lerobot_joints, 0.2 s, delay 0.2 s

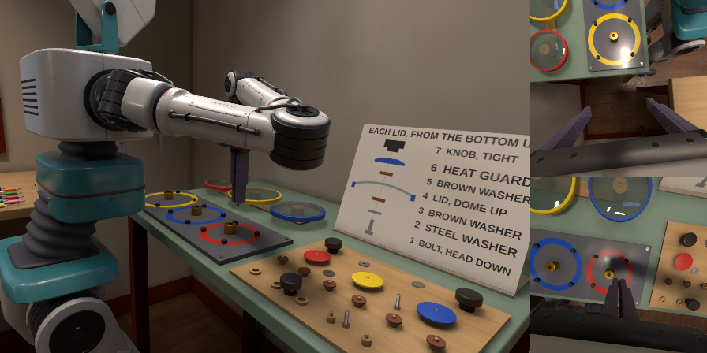R joints 69 64 -55 139 96 -108 77, 296 -246 103, 0 -1 -100, -7 -100 1, 5. L joints 88 90 -73 120 106 -98 -58, 329 377 135, 0 -17 -99, -100 0 0, 128. Torso joints 358. Base. Camera -190 -850 308, 67 71 -19, 73 -68 4
{"right_j1.pos": 68.7, "right_j2.pos": 64.0, "right_j3.pos": -54.8, "right_j4.pos": 139.3, "right_j5.pos": 96.0, "right_j6.pos": -107.7, "right_j7.pos": 77.0, "right_grip.pos": 4, "left_j1.pos": 87.7, "left_j2.pos": 90.2, "left_j3.pos": -72.6, "left_j4.pos": 119.7, "left_j5.pos": 106.2, "left_j6.pos": -98.1, "left_j7.pos": -57.9, "left_grip.pos": 100, "t1.pos": 358.0, "forward.pos": 0.0, "left.pos": 0.0, "turn_left.pos": 0.0}

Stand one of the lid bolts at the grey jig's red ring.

{"right_j1.pos": 69.0, "right_j2.pos": 58.7, "right_j3.pos": -61.4, "right_j4.pos": 138.8, "right_j5.pos": 90.7, "right_j6.pos": -104.8, "right_j7.pos": 81.3, "right_grip.pos": 5, "left_j1.pos": 87.6, "left_j2.pos": 90.3, "left_j3.pos": -72.8, "left_j4.pos": 119.7, "left_j5.pos": 106.2, "left_j6.pos": -97.8, "left_j7.pos": -58.1, "left_grip.pos": 100, "t1.pos": 359.4, "forward.pos": -0.1, "left.pos": 0.0, "turn_left.pos": 0.0}
